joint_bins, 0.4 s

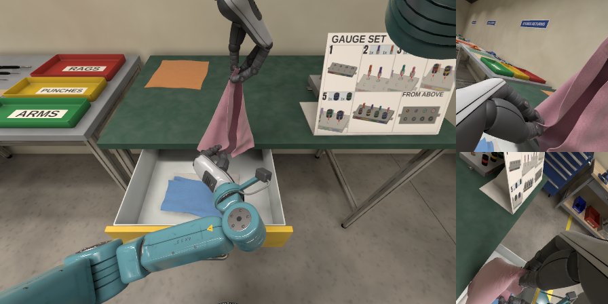R joints 132 -10 -119 44 124 -108 141, 550 -18 1115, 3 30 -95, -12 -94 -30, 0, tips 16 41 126, 22 52 126, 5 45 125. L joints 40 4 -73 106 -53 -107 142, 506 24 928, 91 -21 -36, -29 -94 -18, 0, tips 14 -41 124, 22 -50 125, 6 -50 125. Torso joints 259. Base. Head 0 49. Camera 166 0 1311, 66 0 -75, 0 -100 0

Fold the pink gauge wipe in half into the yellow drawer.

128 150 146 163 118 138 138 0 128 128 128 128 128 128 128 128 128 124 160 140 172 149 147 76 0 128 128 128 128 128 128 128 128 128 128 128 128 128 128 128
